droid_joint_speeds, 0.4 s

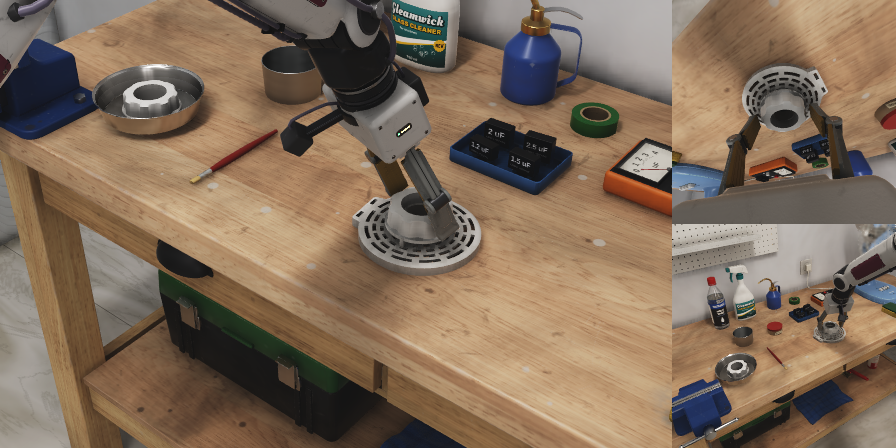R joints -1 50 79 -16 31 33, 736 -29 50, 37 -14 -92, 34 94 -1, 86. Camera -15 -525 685, 62 51 -60, 63 -78 0

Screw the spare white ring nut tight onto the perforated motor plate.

[0.15, -0.02, 0.04, 0.77, -0.08, -1.56, 0.41]
